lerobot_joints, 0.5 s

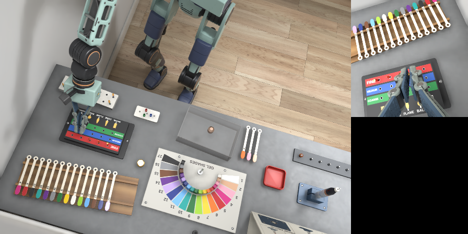R joints 13 52 13 85 4 17 -28, 728 -5 98, 47 14 -87, 29 -96 0, 4. Torso joints 397. Base. Camera 942 356 1161, -37 -10 -92, -53 84 11
{"j1.pos": 13.3, "j2.pos": 51.7, "j3.pos": 13.2, "j4.pos": 85.2, "j5.pos": 3.7, "j6.pos": 16.9, "j7.pos": -27.7, "grip.pos": 3, "t1.pos": 396.7, "forward.pos": 0.0, "left.pos": 0.0, "turn_left.pos": 0.0}

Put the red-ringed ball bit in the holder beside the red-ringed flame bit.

{"j1.pos": 12.8, "j2.pos": 55.0, "j3.pos": 13.2, "j4.pos": 82.5, "j5.pos": 3.4, "j6.pos": 15.8, "j7.pos": -27.9, "grip.pos": 0, "t1.pos": 396.7, "forward.pos": -0.1, "left.pos": 0.0, "turn_left.pos": 0.0}
